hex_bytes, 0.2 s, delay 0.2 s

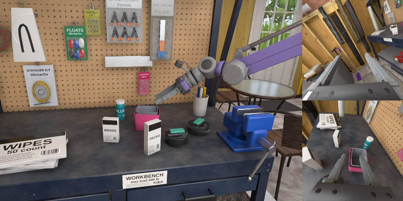R 36 330 894, -80 59 9, 6 -7 100, 44. L 635 196 181, -100 7 -3, 0 41 91, 80. Camera 483, 1 35 94, 100 -2 0

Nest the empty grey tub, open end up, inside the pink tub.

8057FB7C58008008005E6800800800800800800000
